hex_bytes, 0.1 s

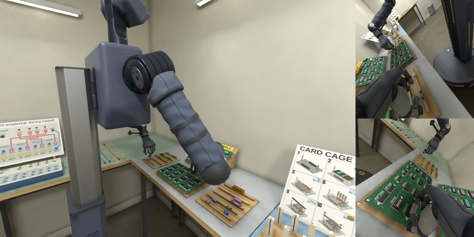R 105 477 799, 0 100 0, -64 0 77, 15, tips 17 26 107, 17 67 108, 7 45 63, -10 43 56, -22 42 51. L -217 467 1075, 1 100 0, -63 0 78, 20, tips 16 -23 106, 17 -72 108, 6 -43 74, -10 -40 66, -21 -39 60. Base. Camera 506, 0 18 98, 100 0 0

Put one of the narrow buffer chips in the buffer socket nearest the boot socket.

8048008188038017F2FEB80080080080080080080080080080080080080080080080480F80B800800800CAC800800800800800800800800800800800800800800800800800800
